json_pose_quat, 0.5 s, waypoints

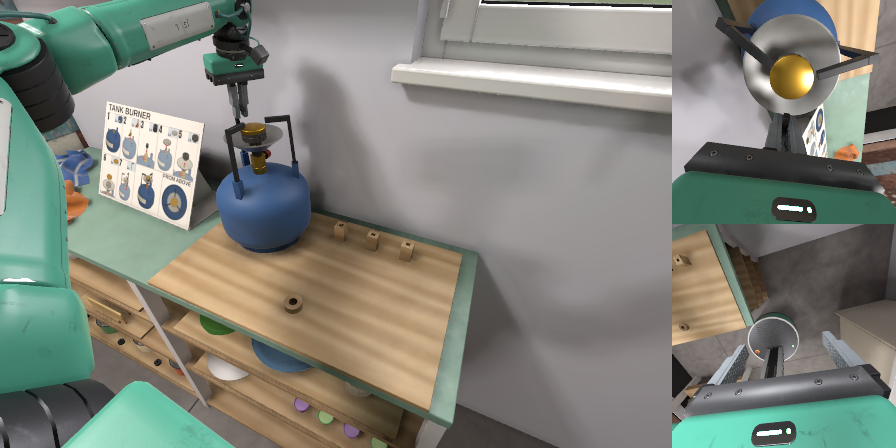R 488 -208 435, 0 0 -100, 0 -100 0, 110. L 662 585 330, 5 13 -99, -91 41 1, 8. Base. Head 29 38. Camera 131 42 570, 69 38 -62, 48 -88 0
{"right": {"position": [0.488, -0.208, 0.435], "rotation": [0.000, -1.000, 0.000, 0.001], "gripper": 0.110}, "left": {"position": [0.662, 0.585, 0.330], "rotation": [0.058, -0.543, 0.836, 0.042], "gripper": 0.008}, "base": [0.000, 0.000, 0.000], "head": [0.501, 0.663]}

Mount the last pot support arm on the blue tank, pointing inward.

{"right": {"position": [0.488, -0.208, 0.434], "rotation": [0.001, -1.000, 0.001, 0.000]}, "left": {"position": [0.662, 0.585, 0.316], "rotation": [0.054, -0.544, 0.836, 0.043], "gripper": 0.000}, "head": [0.495, 0.663]}
